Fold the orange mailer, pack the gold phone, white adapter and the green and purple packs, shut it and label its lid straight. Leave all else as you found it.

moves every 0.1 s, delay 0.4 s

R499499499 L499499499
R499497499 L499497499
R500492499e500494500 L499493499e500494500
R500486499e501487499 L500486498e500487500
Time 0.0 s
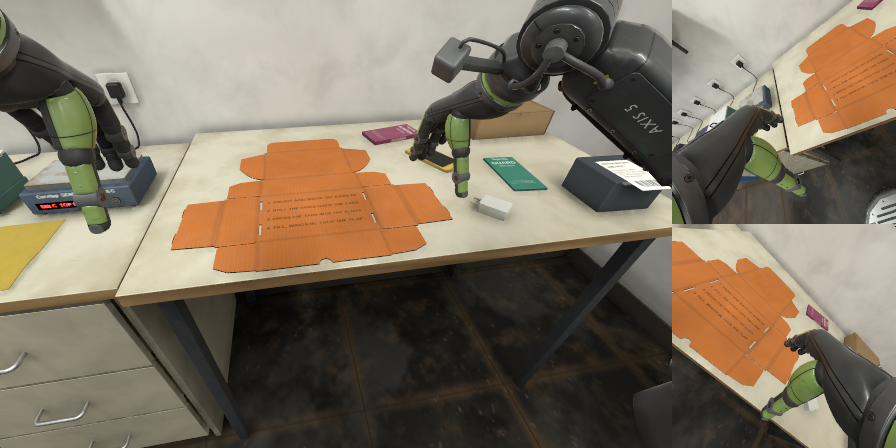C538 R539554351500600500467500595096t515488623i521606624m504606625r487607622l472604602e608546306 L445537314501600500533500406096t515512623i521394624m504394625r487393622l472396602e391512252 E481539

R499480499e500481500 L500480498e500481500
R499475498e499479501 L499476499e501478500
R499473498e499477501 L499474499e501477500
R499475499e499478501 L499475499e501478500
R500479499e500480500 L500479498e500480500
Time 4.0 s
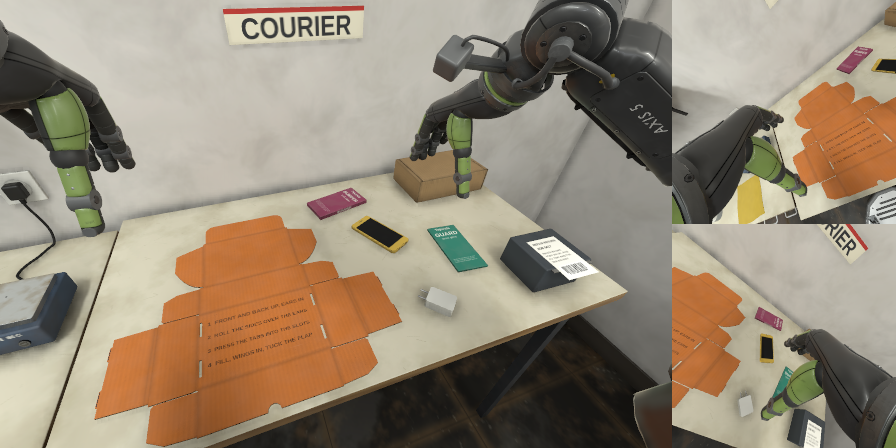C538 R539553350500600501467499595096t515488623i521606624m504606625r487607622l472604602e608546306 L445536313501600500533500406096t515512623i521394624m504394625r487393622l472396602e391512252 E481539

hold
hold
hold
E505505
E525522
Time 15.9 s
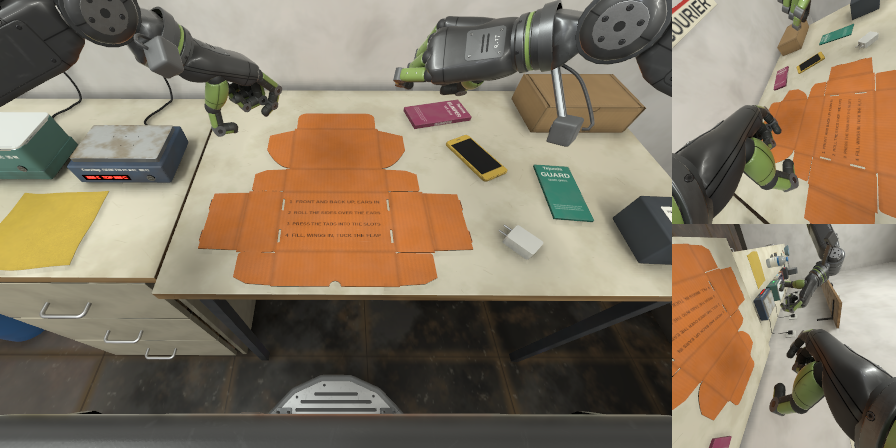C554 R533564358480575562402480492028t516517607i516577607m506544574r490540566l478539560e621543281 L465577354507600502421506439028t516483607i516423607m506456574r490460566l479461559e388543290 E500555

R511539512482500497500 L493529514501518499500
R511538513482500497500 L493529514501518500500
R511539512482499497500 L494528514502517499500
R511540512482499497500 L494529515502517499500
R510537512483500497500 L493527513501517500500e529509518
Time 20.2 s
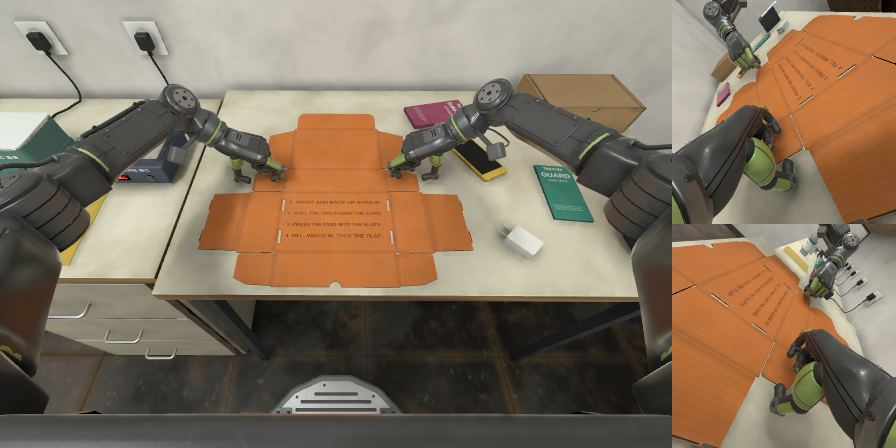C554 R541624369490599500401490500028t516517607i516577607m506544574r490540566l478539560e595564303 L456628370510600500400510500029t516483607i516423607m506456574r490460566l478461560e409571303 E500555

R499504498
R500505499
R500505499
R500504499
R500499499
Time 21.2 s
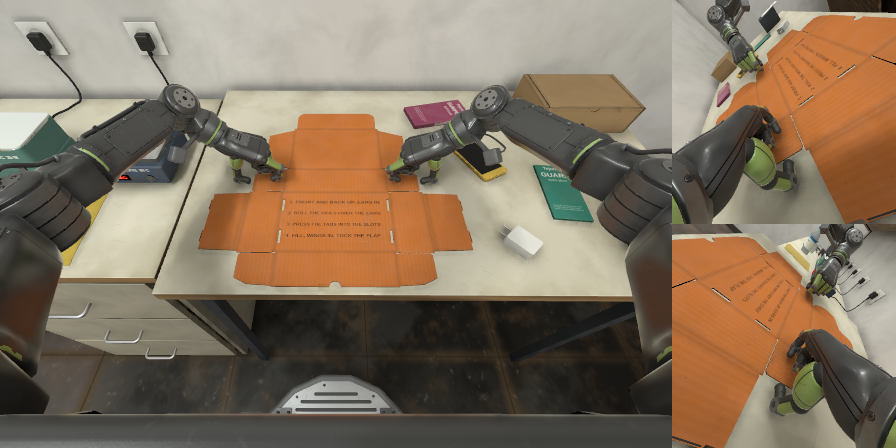C554 R541627369490599500401490500028t516517607i516577607m506544574r490540566l478539560e595566304 L456628370510599500401510500029t517483607i516423607m506456574r490460566l478461560e409571303 E500555

hold
R498499499t501500500 L502499499
R496499499 L505499499
R494499499 L506499499
R494499499 L506499498
R494499499 L505499498
R493499498 L506499498t500499500
R501499498t499501500 L500499499
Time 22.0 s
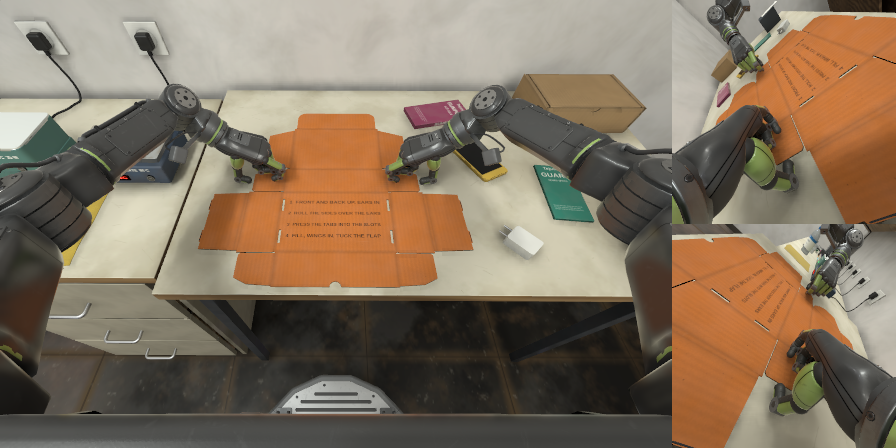C554 R540627369490599500401490500028t516517607i516577607m506544574r490540566l478539560e594566304 L457628370510599500401510500029t516483607i516423607m506456574r490460566l478461560e409571303 E500555

Lt500497499
hold
hold
R499499499
hold
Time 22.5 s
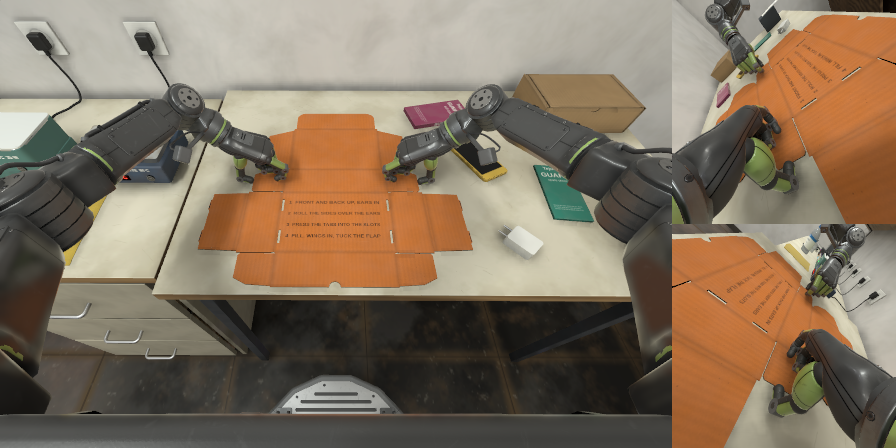C554 R539627369490599500401490500030t517516607i516577607m506544574r490540566l478539560e594566304 L458627370510600500400510500030t516485607i516423607m506456574r490460566l478461560e410571303 E500555

hold
R498499499t499501499 L502499499
R497497499 L503497499
R496494499 L504493498
R495489499 L504488498
R494485498t499502499 L505485498
R490480498 L510481498
R484474498t499503498 L516474498t500497498
R477471499t499504498 L523471498
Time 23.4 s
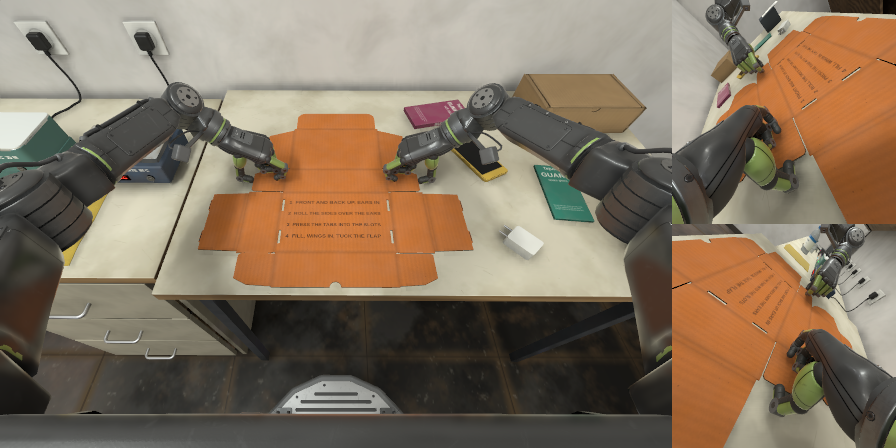C555 R539626369490599500401490500030t516516607i516577607m506544574r490540566l478539560e594566304 L458626370510600500400510500030t516484607i516423607m506456574r490460566l478461560e409571303 E500555

R470475499500499502500t499505497 L529475498t499495497
R468484499500499506500t499505498e488496508 L531484498500501495500t499495498
R470492499499499512500 L529491499499501488500
R475498500499500516500 L524497499499500483500
R477501500500500518500t500499500 L522499499499500481500t501501500e505516498
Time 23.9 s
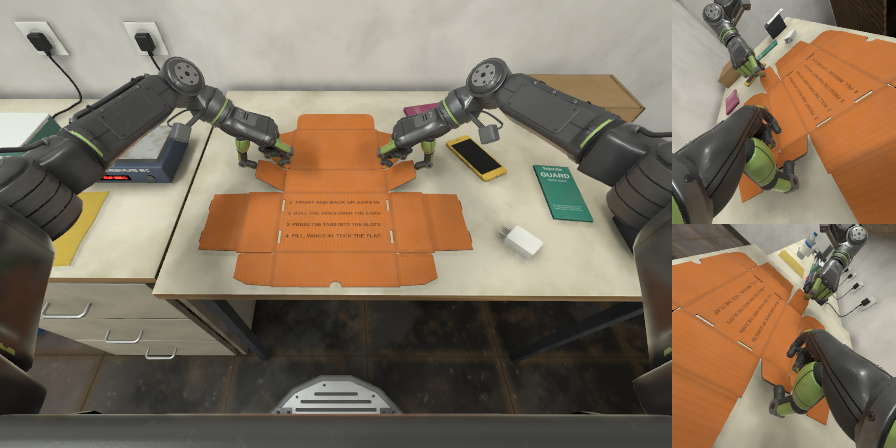C554 R533613370490599501401490500030t516515607i516577607m506544574r490540566l478539560e595561305 L464614371510600501400510500030t516484607i516423607m506456574r490460566l478461560e409566305 E500555

R479504499500500519500t500498501 L520502499499500481500t501503501
R480504498500500519500t500498501 L519505498500500481500t501504501
R483507498501500519500t500497501 L517508498500499481500t500504501
R484510497501500519500 L515509498500499481500t500503501
R486513497500500519500t500498500 L513513498500500481500
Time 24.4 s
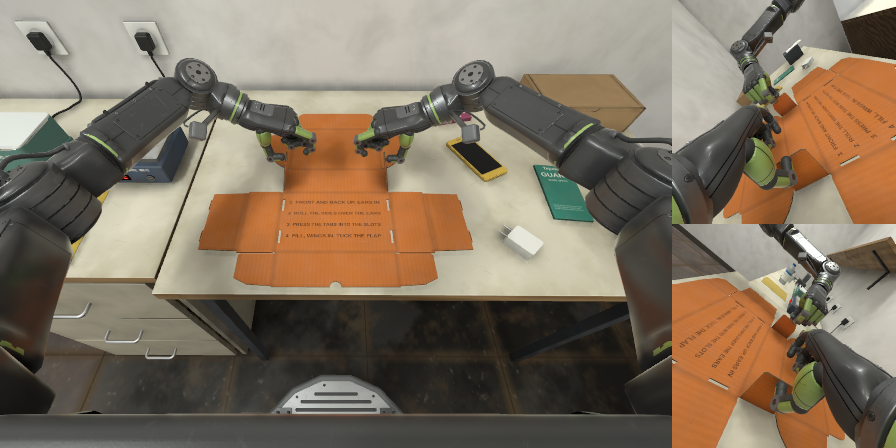C554 R518609369466594500406466500025t516520605i516577607m506544574r490540566l478539560e591564306 L479609370533594500406533500024t516479605i516423607m506456574r490460566l478461560e413569305 E500555

R488516498500500518500e474531496 L511516498500500481500t500502500
R492514499500500514500e474525497 L508513499500500485500
R496508498500500508500e483514500 L504507499500500492500
R499498498500500499500t501499500e497501501 L500497499500500501500
R502488498500500490500 L497487498500500510500
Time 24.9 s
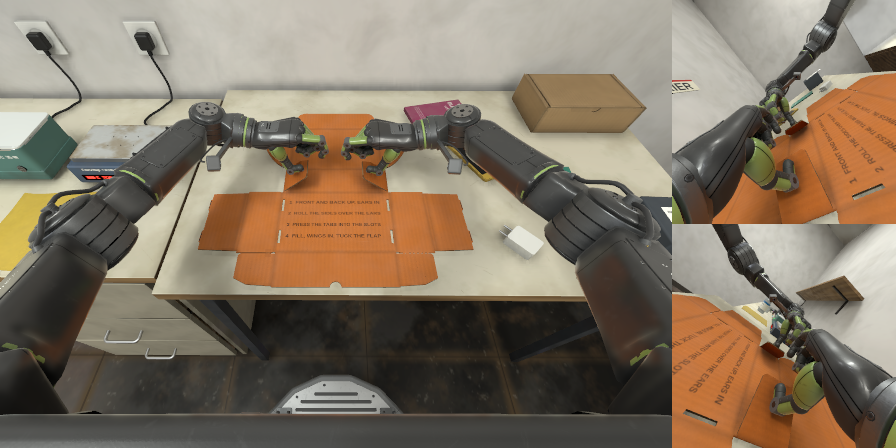C554 R508614369434575500425434500028t516517607i516577607m506544574r490540566l478539560e583582303 L488615370566575500425566500029t516484607i516423607m506456574r490460566l478461560e421584303 E500555

R507481499500500484500 L493481498500500516500
R512481499500500482500 L489482498501500519500
R516484499500500481500 L485485499501500519500t500499500
R518487499500500481500t500501500 L483488499500500518500e488473507
R520489499500500482500 L481490499500500518500
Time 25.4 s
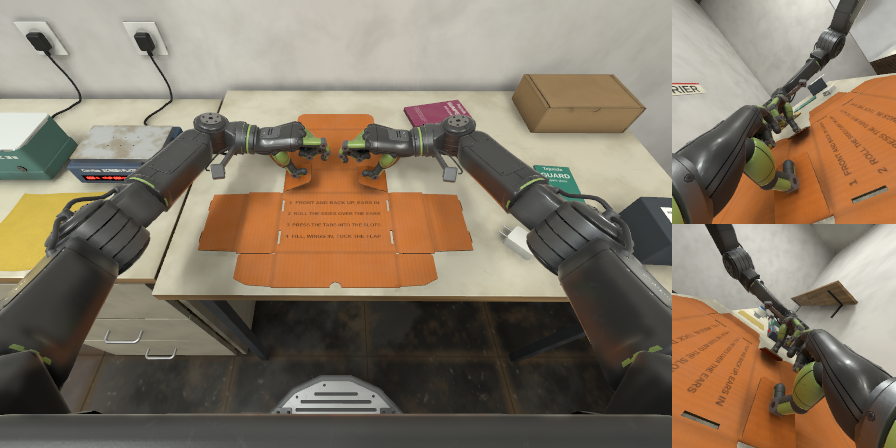C555 R509613369438579500421438500029t516516607i516577607m506544574r490540566l478539560e584582303 L488613370561579500421561500030t516484607i516423607m506456574r490460566l478461560e419582303 E500555

R521490499500500482500 L479490499500500519500
R523490494500500483500e511475502 L478490494500500518500
R524491485500500485500 L477492486500500515500
R523494473500500489500 L477495474500500511500
R520498461499500492500 L478498462500500507500
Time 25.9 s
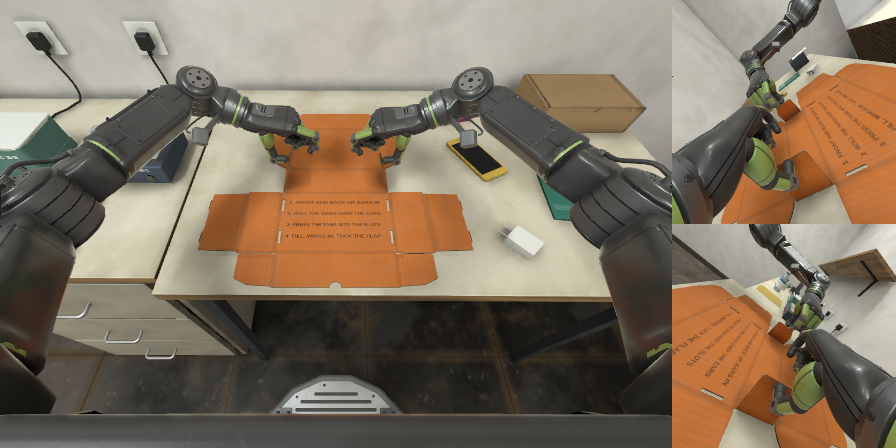C555 R520607369468595500405468500028t516517607i516577607m506544574r490540566l478539560e591569305 L477608370531595500405531500029t516483607i516423607m506456574r490460566l478461560e412569305 E500555

R518503453499500495500 L480502454500500505500e462497472
R516506451500500497500 L483506451500500503500e465497471
R514510451500499498500 L486510451500501502500
R512514452e527500470 L488514452
R510517452e524500470 L489516452
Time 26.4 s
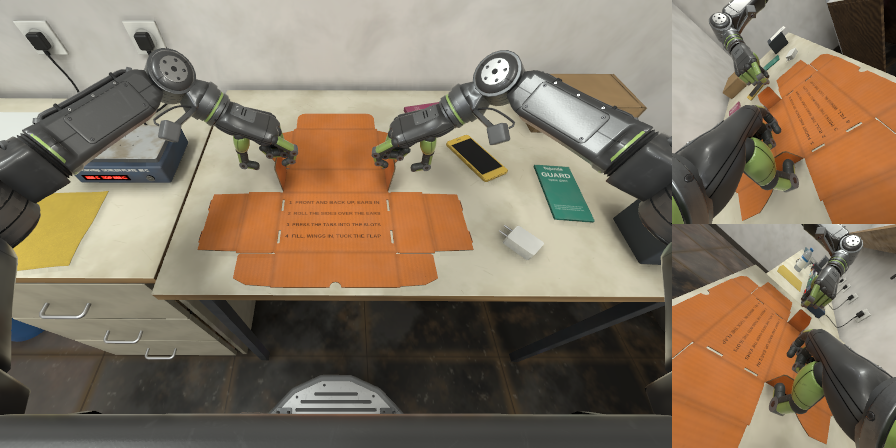C555 R532606354487599500401487500028t516517607i516577607m506544574r490540566l478539560e607562296 L465607355512599500401512500029t516483607i516423607m506456574r490460566l478461560e396564296 E500555

R509517451499500500500e523500468 L490517451
R509517454 L491517455
R508518460 L492518461
R506521472 L494520473
R503523486 L497523486
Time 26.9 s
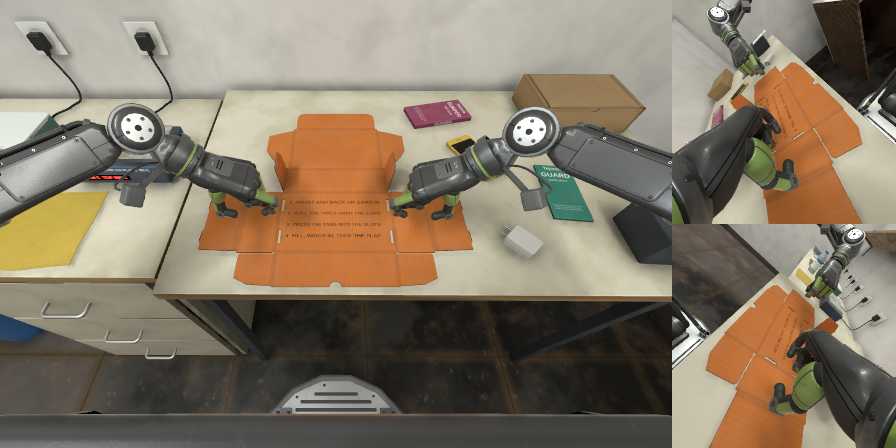C554 R539614328489599501401489500028t516517607i516577607m506544574r490540566l478539560e622562279 L459614330510599501401510500029t516483607i516423607m506456574r490460566l478461560e380564278 E500555

R501519496 L500519496
R500510499 L500509499
L500501500
hold
R500498499
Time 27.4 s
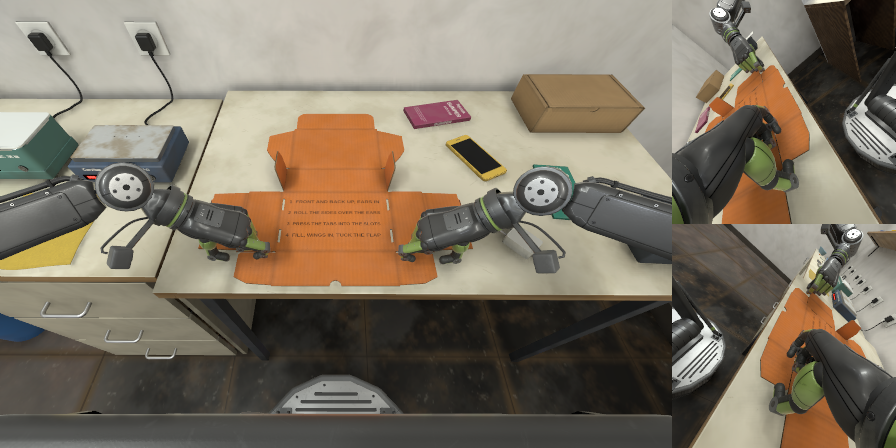C554 R541624316489599500401489500028t516517607i516577607m506544574r490540566l478539560e626564271 L456625318510599500401510500029t516483607i516423607m506456574r490460566l478461560e376565270 E500555

hold
hold
R500499501 L500499501
R500499501
hold
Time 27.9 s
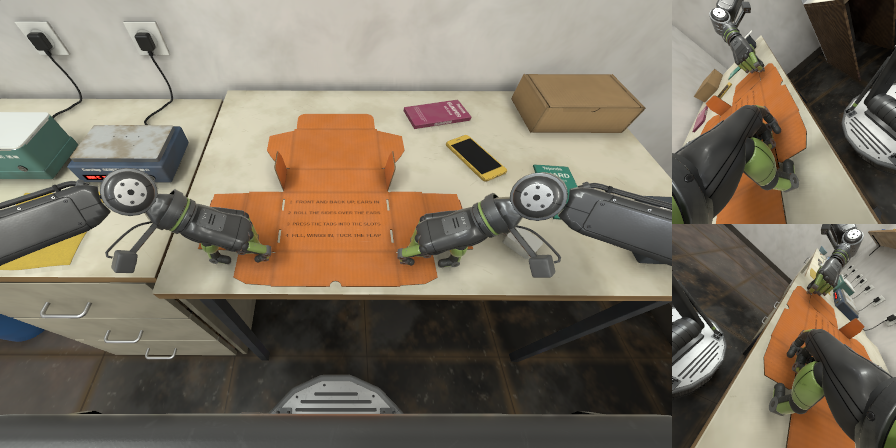C554 R541625316489599500401489500028t516517607i516577607m506544574r490540566l478539560e626565271 L456626318510599500401510500029t516483607i516423607m506456574r490460566l478461560e376566270 E500555

hold
L500500499
R500501499 L500502499
R500504499 L500504499
R500505499 L500504499
R500504499 L500504499
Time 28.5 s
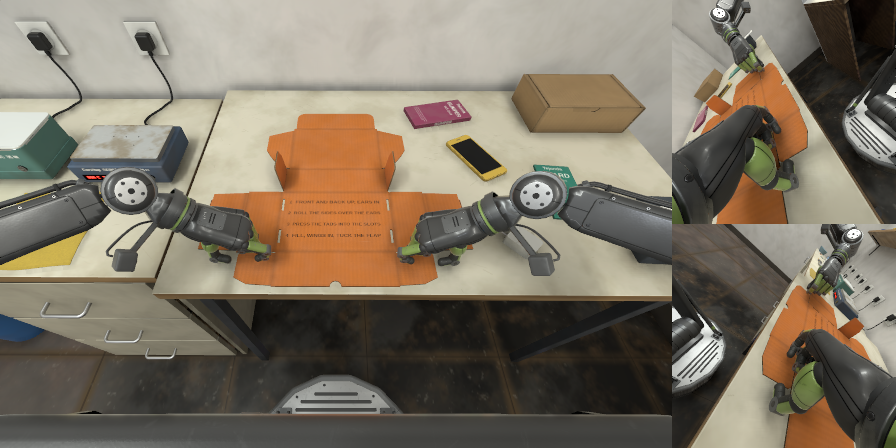C554 R541625317489599500401489500028t516517607i516577607m506544574r490540566l478539560e626565271 L456626318510599500401510500029t516483607i516423607m506456574r490460566l478461560e376566270 E500555

R500499499 L500498499
Rt499499500
hold
hold
hold
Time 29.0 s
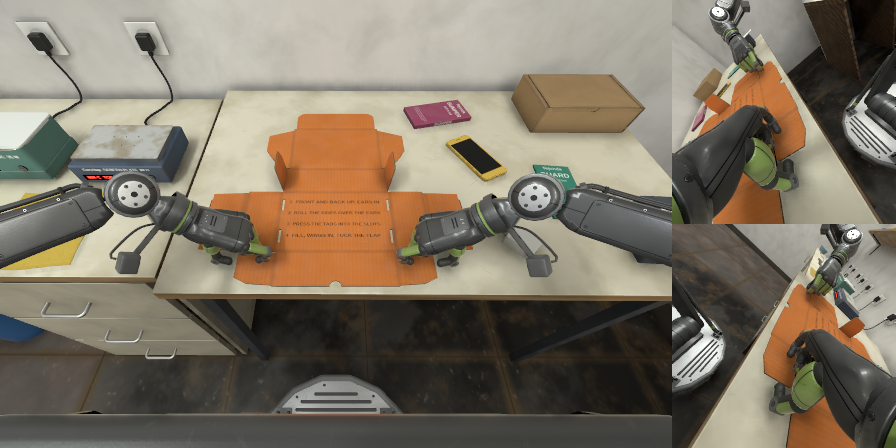C554 R541627317489599500401489500028t516518606i516577607m506544574r490540566l478539560e625565272 L456628318510599500401510500028t516483607i516423607m506456574r490460566l478461560e376567270 E500555

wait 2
Rt501500500 L500502499
L500504499
L500504499
L500499499
hold
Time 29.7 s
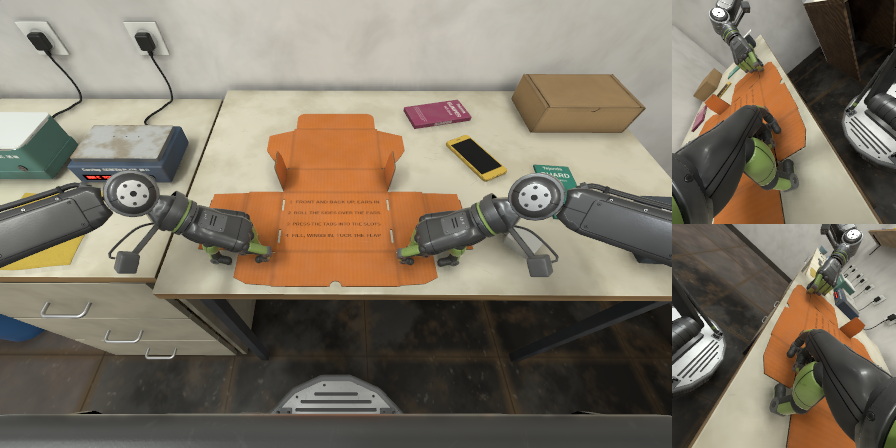C554 R541626317489599500401489500028t516517607i516577607m506544574r490540566l478539560e625565271 L456627318510599500401510500028t516483607i516423607m506456574r490460566l478461560e376567270 E500555

Lt500501500
hold
Rt499500500
hold
R499499499 L501499499
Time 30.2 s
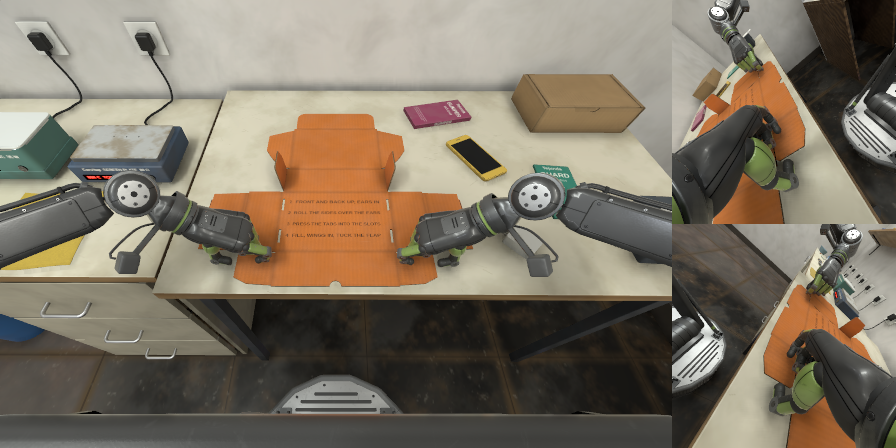C554 R541626317489599500401489500028t517517607i516577607m506544574r490540566l478539560e625565272 L456628318510599500401510500028t516483607i516423607m506456574r490460566l478461560e376567270 E500555

R497499499 L503499499
R495499499 L505499499
R494499499 L506499499
R495499499 L506499499
R495499500 L505499500
R500499499t500501500 L500499499
Lt500498499
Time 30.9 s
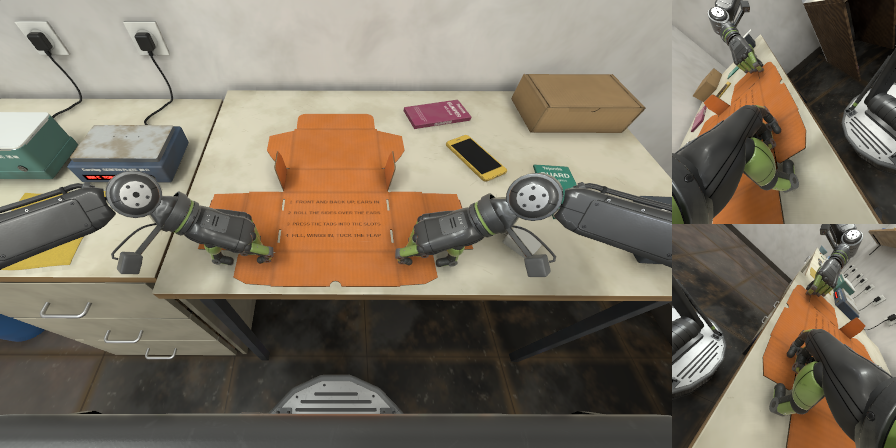C554 R540626317489599500401489500028t516517607i516577607m506544574r490540566l478539560e625565272 L457628318510599500401510500029t516483607i516423607m506456574r490460566l478461560e377567271 E500555

Lt500498499
Lt500498499
Rt500501499
hold
Rt500502499
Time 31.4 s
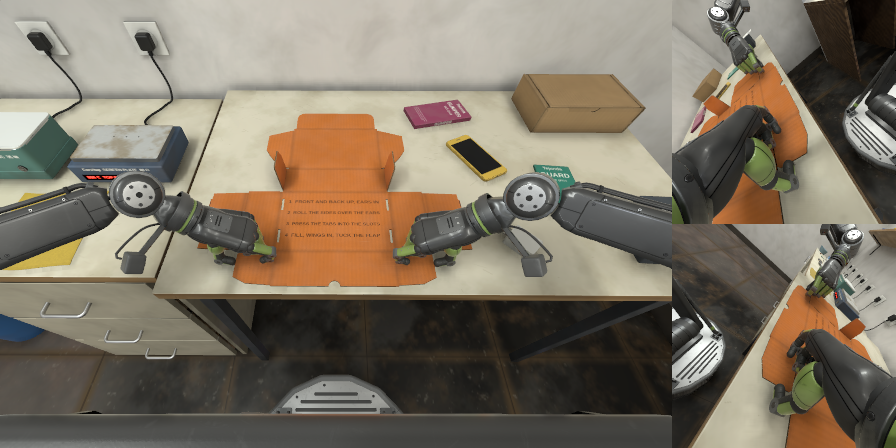C554 R539626317489599500401489500029t516516607i516577607m506544574r490540566l478539560e625566273 L458628318510599500401510500029t516484607i516423607m506456574r490460566l478461560e377567271 E500555

R499500499
R498499499 L502499500t499498499
R497496499 L503496499
R496492499 L504492499
R495488500 L505488499t499498499
R494485499t499503498 L506485499
R488479499 L511479499
R482473499 L517473499t499496498
R474472500t498505497 L525473498500500499500
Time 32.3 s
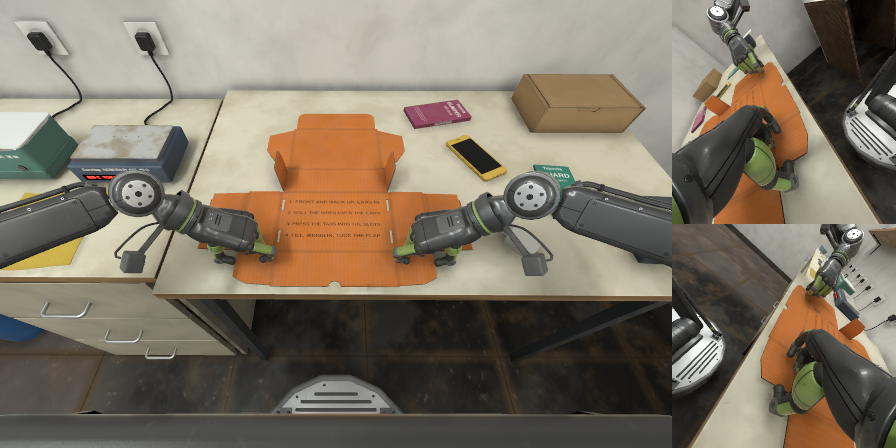C554 R539625317489599500401489500030t517516607i516577607m506544574r490540566l478539560e625565273 L458626318510600500400510500029t516484607i516423607m506456574r490460566l478461560e377567271 E500555

R469478500500500502500t498506497 L530478498500500498500t498494497
R468486500500500508500t498506497 L530486498499501492500
R471494500500499514500t498504498 L527493499499501486500
R476499500500499518500 L524497500499500482500
R478501500500500519500t499498500 L522500500499500481500t501502501
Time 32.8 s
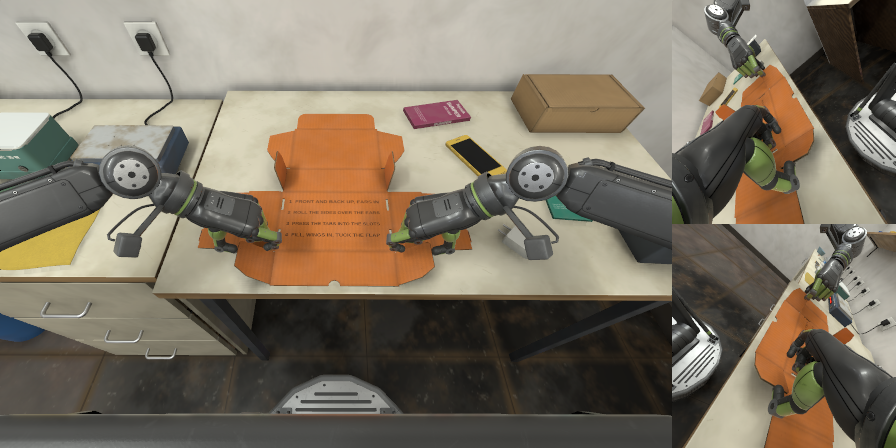C554 R534614317490599500401490500031t517514607i516577607m506544574r490540566l478539560e623563277 L463615319510600501400510500031t516485607i516423607m506456574r490460566l478461560e378565275 E500555

R480504500500500519500t499497501e497519495 L520503500499500481500t501503501e503518495
R481505499500500519500t500497501e496522495 L519505499500500481500t501504501e504521493
R482508498500500519500t500497501e494528492 L518507499500499480500t500503501e506526492
R484511498500500519500t500497500e491534490 L516511498500500480500t500503501
R487514498501500519500t501497500e489536487 L512514499500500481500
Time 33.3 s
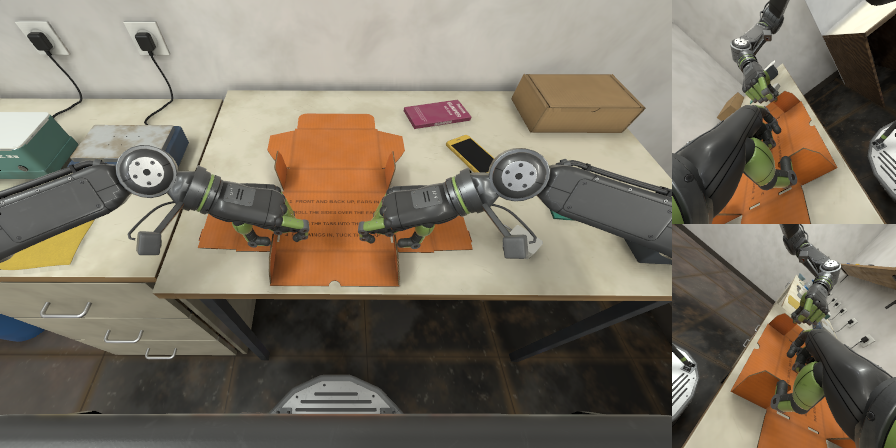C554 R519608317467594500406467500024t515521605i516577607m506544574r490540566l478539560e621568279 L478609318532595500405532500024t515478605i516423607m506456574r490460566l478461560e381570277 E500555

R490517498501500518500t501498500 L510516499500500482500
R494513499501500513500t501498500 L506512500501499487500
R497506499500500506500 L502505500501499494500
R500494499500500496500 L499494499500500504500
R503486500500500487500 L497485499500501513500
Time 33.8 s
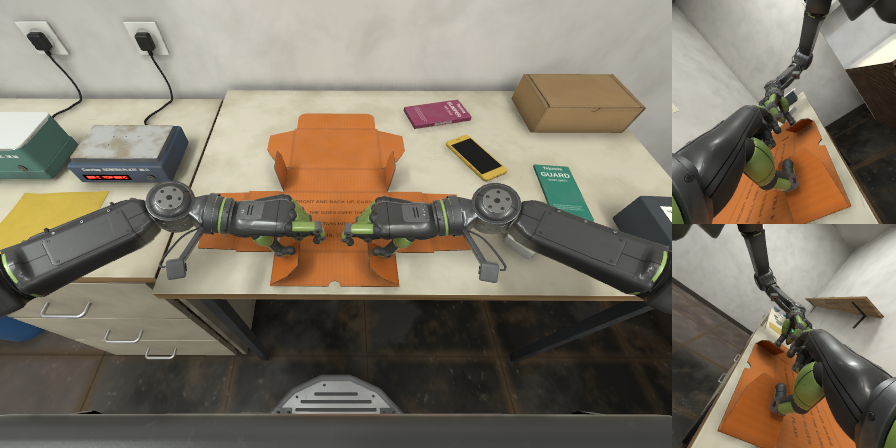C554 R509613317437578500422437500028t515518606i516577607m506544574r490540566l478539560e617583274 L488614318563578500422563500029t516483607i516423607m506456574r490460566l478461560e385584272 E500555

R509481501500500483500t501499500 L492482499500501518500
R514482500500500482500 L488483499500500519500
R517485499500500481500t500501500 L484486498501500519500t500499500
R518488499500500481500t500501500e507465510 L482489498501500518500
R520489499500500482500 L479491499500500518500
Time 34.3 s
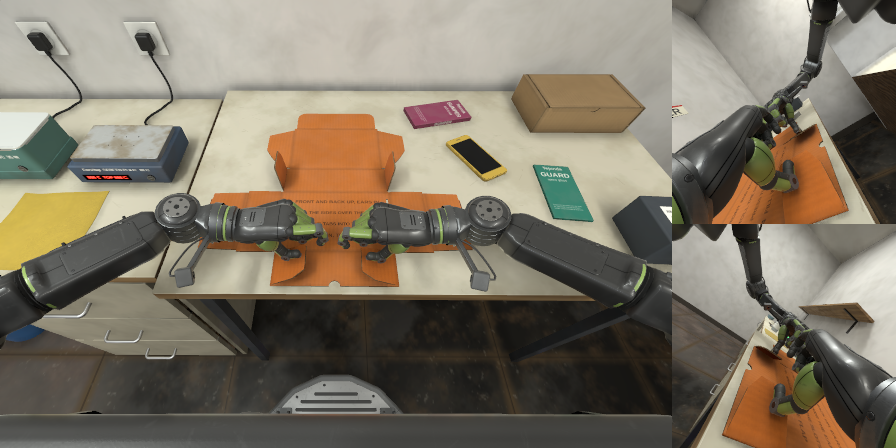C554 R508613317435576500424435500029t516516607i516577607m506544574r490540566l478539560e616585274 L489615318565576500424565500029t516484607i516423607m506456574r490460566l478461560e386586272 E500555

R523489500500500482500 L477491500500500519500
R528490504500500483500 L473492504500500517500e495477503
R533492508500500486500 L468493509500500514500
R538497515500500490500 L462498517500499511500
R541502521500500493500 L460503523500500507500
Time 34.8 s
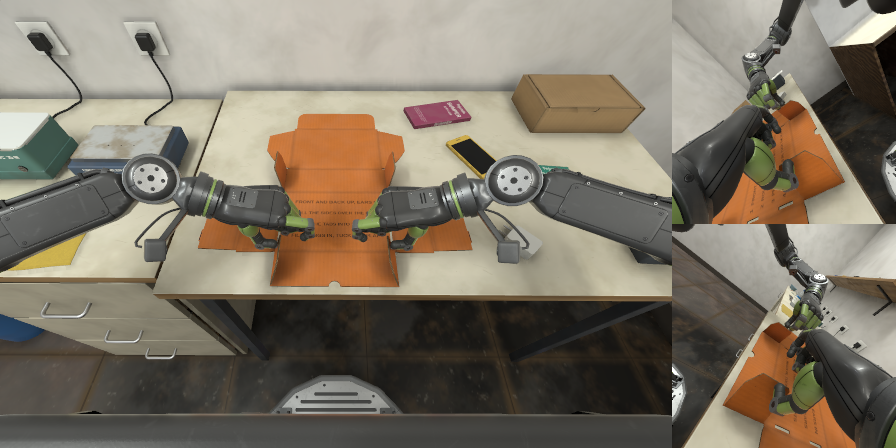C554 R519607316467594500406467499028t516517607i516577607m506544574r490540566l478539560e621564279 L478608318533595500405533500029t516483607i516423607m506456574r490460566l478461560e380567277 E500555

R542508525499500495500e503496496 L459508527500500504500
R540512527499500497500e501498499 L460512528500500503500
R538516528500500498500 L462517529
R536520528 L465520529
R533521526 L469522527
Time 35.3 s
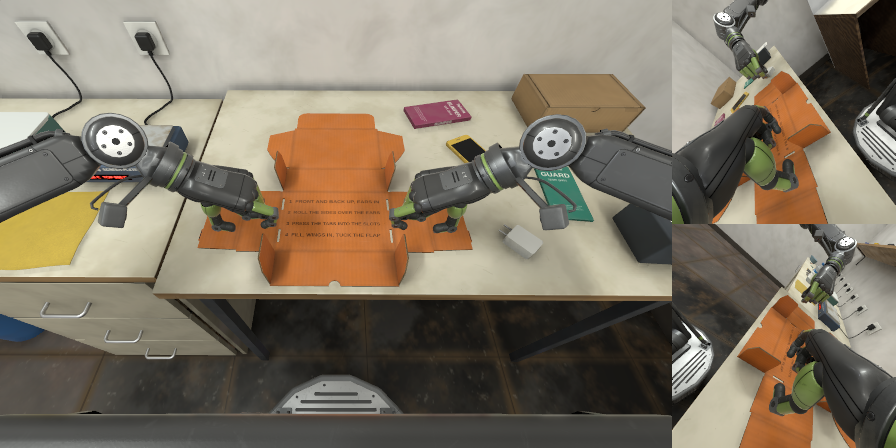C554 R539606325487599500401487500028t516517607i516577607m506544574r490540566l478539560e624559276 L458607327513599500401513500029t516483607i516423607m506456574r490460566l478461560e378562275 E500555

R527522521 L474523522
R518524514 L483524514
R508524505 L493523506e506506506
R502516500 L498516501
hold
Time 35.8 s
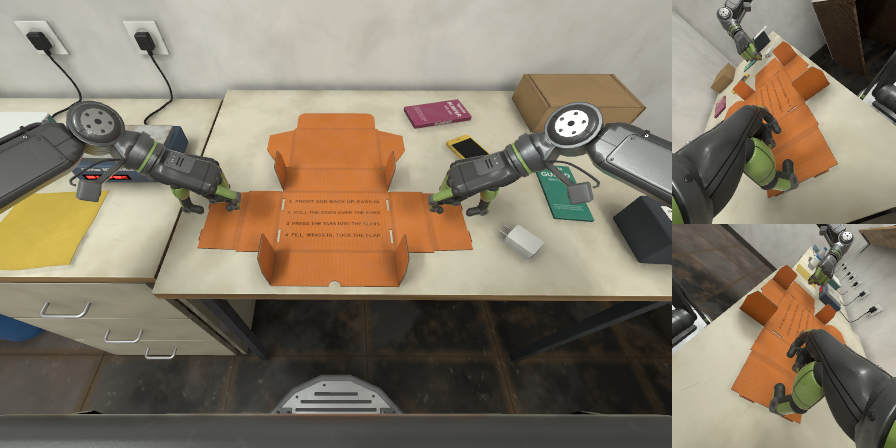C554 R557615339489599500401489500028t516517607i516577607m506544574r490540566l478539560e623562277 L440616340511599500401511500029t516483607i516423607m506456574r490460566l478461560e380565277 E500555

R500500499
hold
L500499499
R500500499 L500501499
R500502499 L500503499
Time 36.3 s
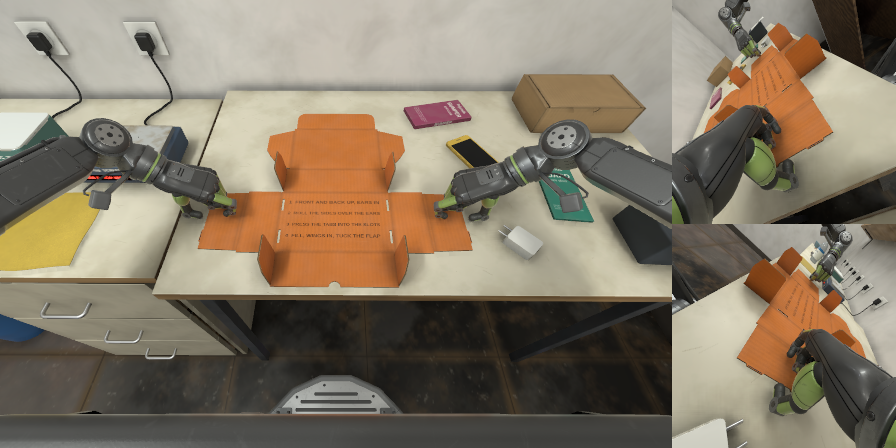C554 R562625343489599500401489500028t516517607i516577607m506544574r490540566l478539560e621566279 L435627344511599500401511500029t516483607i516423607m506456574r490460566l478461560e382568279 E500555

R500504499 L500504499
R500504499 L500504499
R500498499 L500499499
hold
hold
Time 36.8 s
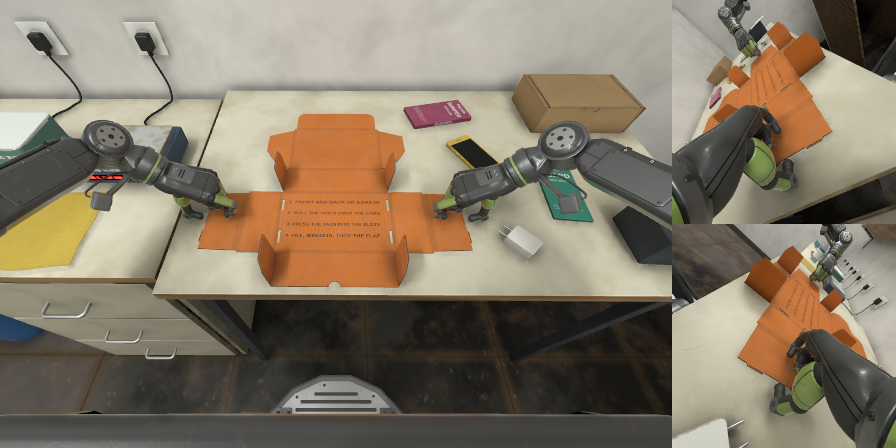C554 R562626343490599500401490500028t516517607i516577607m506544574r490540566l478539560e621566279 L435628344511599500401511500028t516483607i516423607m506456574r490460566l478461560e382568279 E500555

hold
R500499499
hold
Lt500501500
R500501499
R500503499
R500504499
R500499499 Lt501500500
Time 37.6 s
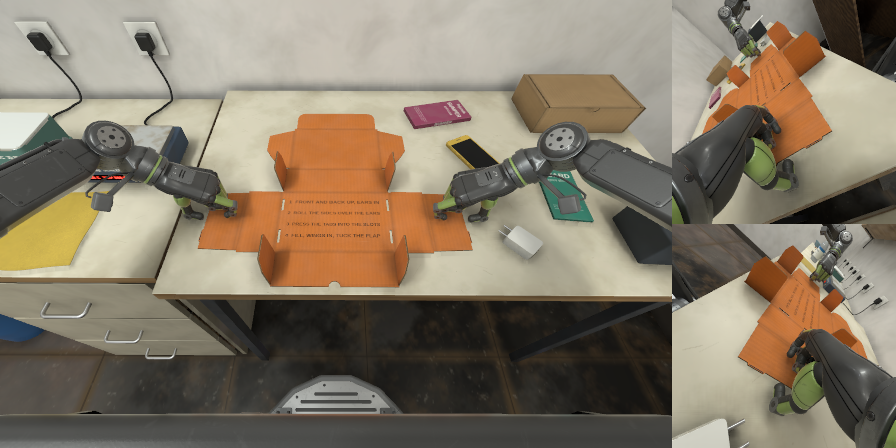C554 R562626343490599500401490500028t516517607i516577607m506544574r490540566l478539560e621566279 L435628344511599500401511500028t516483607i516423607m506456574r490460566l478461560e382568279 E500555

hold
hold
hold
hold
Lt499500500
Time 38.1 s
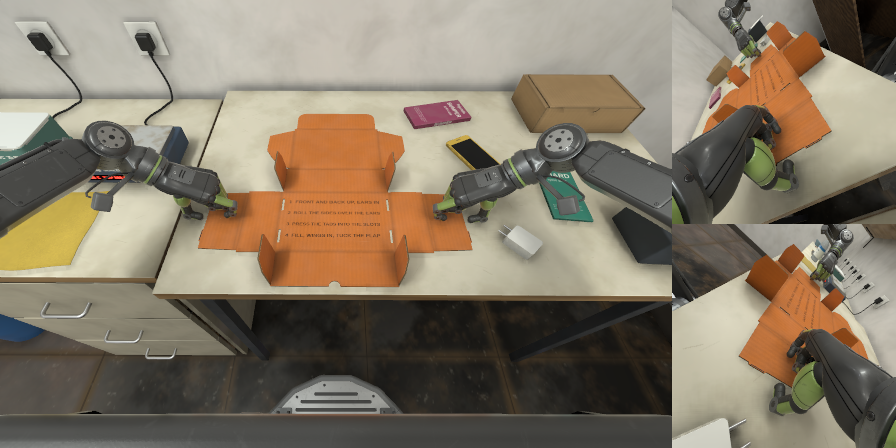C554 R562627343490599500401490500028t516517607i516577607m506544574r490540566l478539560e621566279 L435628344511599500401511500029t516483607i516423607m506456574r490460566l478461560e382568280 E500555

R499499499
R497499499 L502499499
R496499499 L504499499
R495499500 L505499499
R495499500 L505499499
R495499499 L506499499
R495499499 L506499499
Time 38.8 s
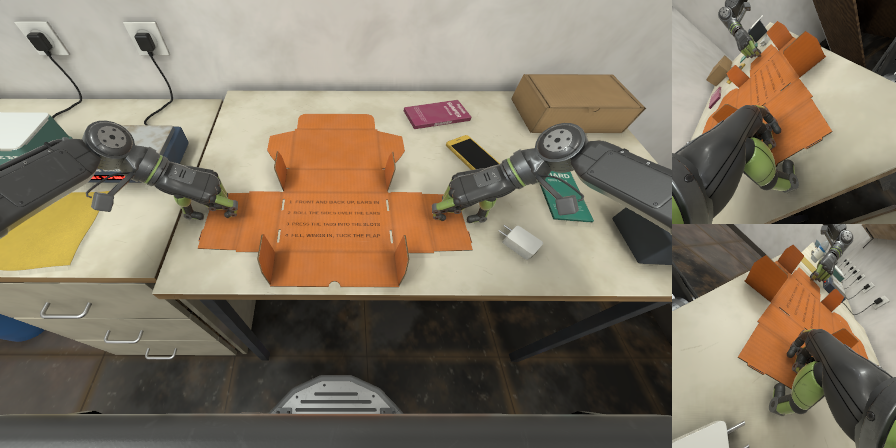C554 R561627343490599500401490500028t516517607i516577607m506544574r490540566l478539560e620567279 L436628344511599500401511500029t516483607i516423607m506456574r490460566l478461560e383569280 E500555

R500499499 L500499499
Rt499501499 Lt501498499
hold
hold
hold
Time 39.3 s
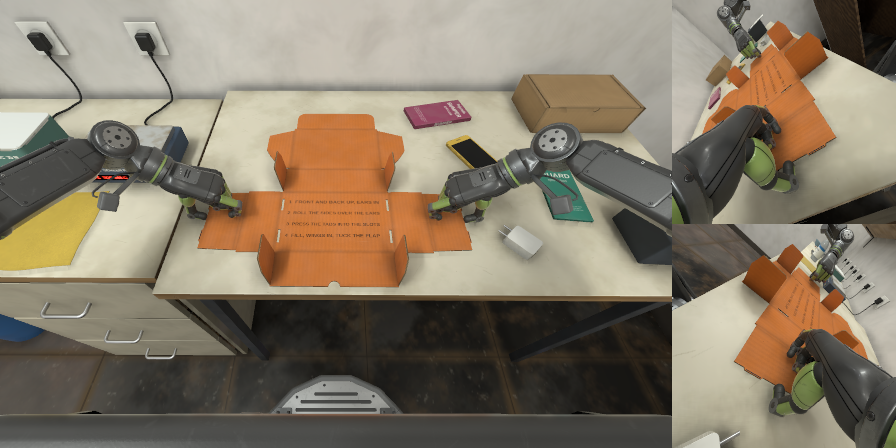C554 R559627343490599500401490500030t516516607i516577607m506544574r490540566l478539560e620567280 L438627344510599500401510499030t516485607i516423607m506456574r490460566l478461560e383569280 E500555

hold
R499499499 L501499499
R498499499 L502498499t499499500
R498494499 L502494499
R497489499 L503489499
R497484499t500502499 L503484499
R496482499 L504482499
R494481499 L505481499
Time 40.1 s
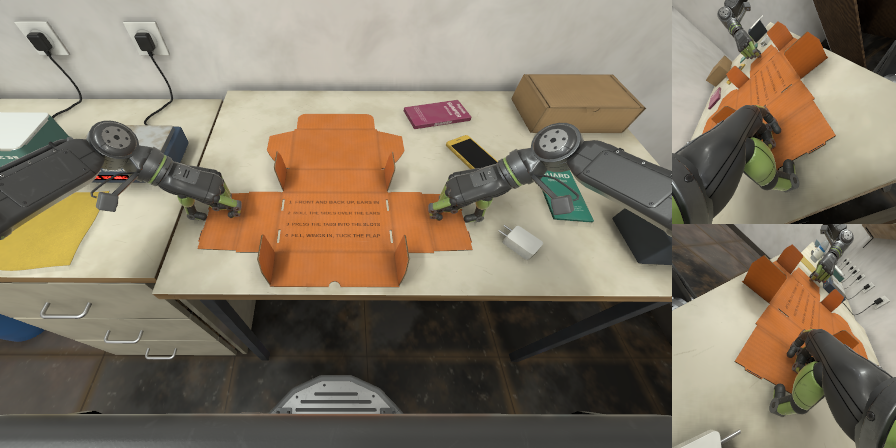C554 R560627343490599500401490500029t516516607i516577607m506544574r490540566l478539560e620567280 L437627344510599500401510499029t516484607i516423607m506456574r490460566l478461560e383569280 E500555

R492482499 L507481499t500498498
R489483499 L510483499
R487485499 L513485499t499497498
R484487499t500503498 L516487499
R484489499 L516490498
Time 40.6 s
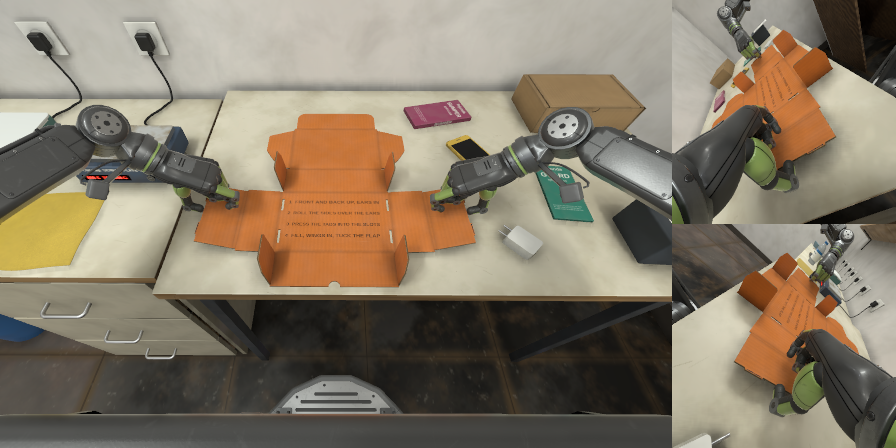C554 R558619343490599500401490500030t516516607i516577607m506544574r490540566l478539560e621565280 L438619344510599500401510499030t516484608i516423607m506456574r490460566l478461560e382566280 E500555

R488493500 L512493499
hold
R503505499 L497505499
R511511499 L489511499
R515514498t499500500 L485514499
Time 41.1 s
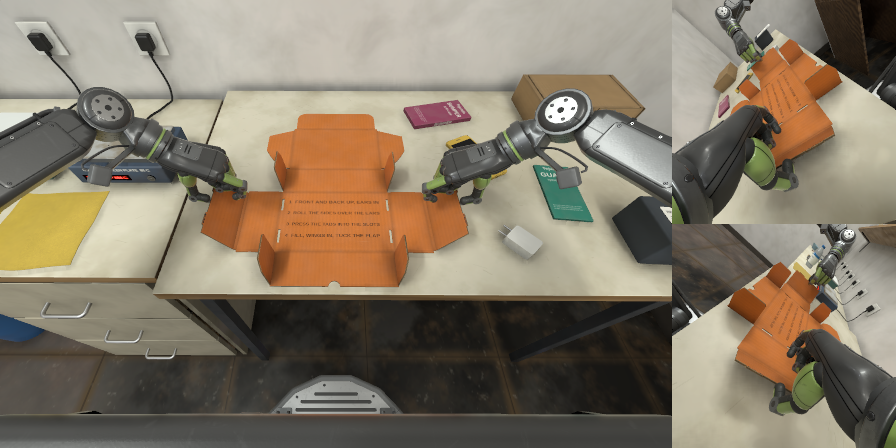C554 R553612343490599500401490500028t516518606i516577607m506544574r490540566l478539560e620563282 L444613344511599501401511499028t516482606i516423607m506456574r490460566l478461560e383565282 E500555

R515513498 L485512499t500500499
R514507498500500502500t499499500 L486507499500500498500t500501500
R513499498500500505500e504499494 L487499499500500495500
R505488498501500510500e504498495 L496488498500500491500
R496481498501500513500t500499500 L503481498500500488500e498498498
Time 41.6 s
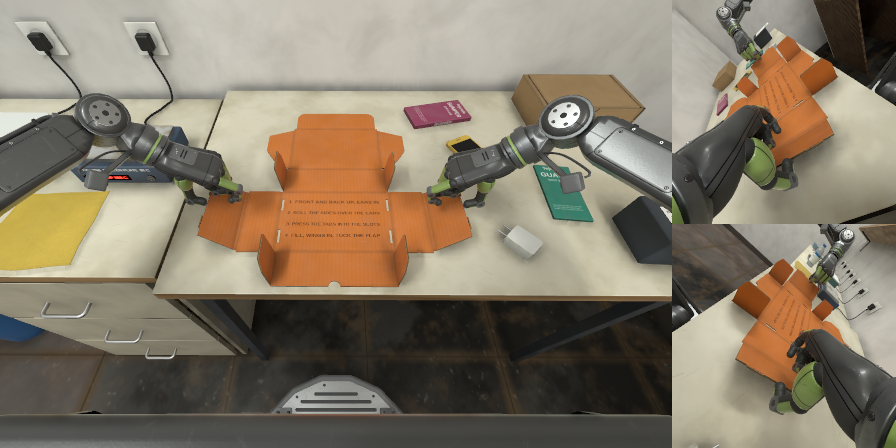C554 R557615343490599500401490500027t516519606i516577607m506544574r490540566l478539560e620564281 L440616344511599500401511500027t515481606i516423607m506456574r490460566l478461560e382565281 E500555

R495486498500500509500 L504486499500501491500
R498494499 L502494500
hold
hold
R500499499
